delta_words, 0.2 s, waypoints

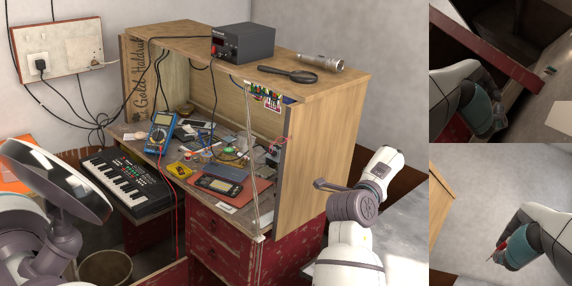R 461 568 942, 49 52 70, 51 -82 25, 0, tips 22 43 153, 24 70 155, 9 56 79. L -4 1505 1049, 44 66 60, -76 64 -14, 0, tips 24 -45 133, 27 -72 135, 9 -55 93. Base. Camera 1592, 1 47 88, 100 -3 0

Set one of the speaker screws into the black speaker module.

R right 0 tipaway 0t501509498i501492498m500500500 L left 17 down 6 near 15 tipnear 11 ccw 9 tipleft 2t500500500i500500500m499500500 B500500500
